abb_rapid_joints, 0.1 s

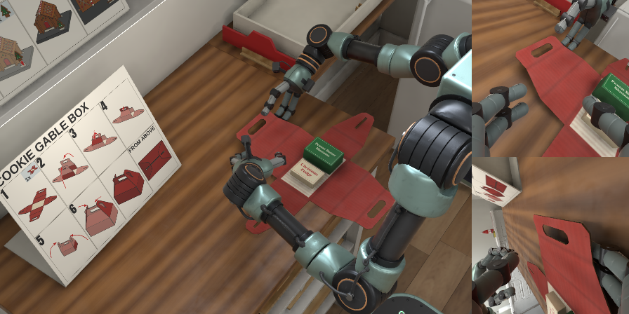R joints 39 -5 38 57 -81 80, 591 21 934, -2 87 -50, 1 -50 -87, 70, tips 0 -44 146, 12 42 146, -12 44 147. L joints -2 19 102 66 -68 44, 505 167 963, 42 -70 -57, -75 -63 22, 60, tips 0 45 146, 12 -34 147, -12 -32 147. Torso joints 833. Base. Camera -205 1026 2280, 44 -48 -76, -74 -67 0
T_ROB_R: MoveAbsJ [38.6,-5.5,38.4,56.8,-80.8,80.3], vmax, fine, tool0;
T_ROB_R: g_MoveTo 69.9;
T_ROB_R: Set_thumb [0.0,-43.9,145.8];
T_ROB_R: Set_index [11.5,42.4,146.4];
T_ROB_R: Set_middle [-11.5,43.8,146.7];
T_ROB_L: MoveAbsJ [-2.4,19.1,101.7,65.9,-67.7,44.3], vmax, fine, tool0;
T_ROB_L: g_MoveTo 60.4;
T_ROB_L: Set_thumb [0.0,44.7,145.8];
T_ROB_L: Set_index [11.5,-33.7,146.9];
T_ROB_L: Set_middle [-11.5,-32.0,146.7];
Set_torso [833.0];
Set_base [0.0,0.0,0.0];

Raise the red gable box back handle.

T_ROB_R: MoveAbsJ [38.6,-5.5,38.4,56.7,-80.8,80.4], vmax, fine, tool0;
T_ROB_R: g_MoveTo 69.6;
T_ROB_R: Set_thumb [0.0,-43.8,145.9];
T_ROB_R: Set_index [11.5,42.7,146.5];
T_ROB_R: Set_middle [-11.5,42.6,147.3];
T_ROB_L: MoveAbsJ [-5.9,22.0,100.6,78.1,-63.8,30.1], vmax, fine, tool0;
T_ROB_L: g_MoveTo 48.3;
T_ROB_L: Set_thumb [0.0,34.7,145.8];
T_ROB_L: Set_index [11.5,-28.4,146.8];
T_ROB_L: Set_middle [-11.5,-27.2,146.6];
Set_base [0.0,-0.1,0.0];
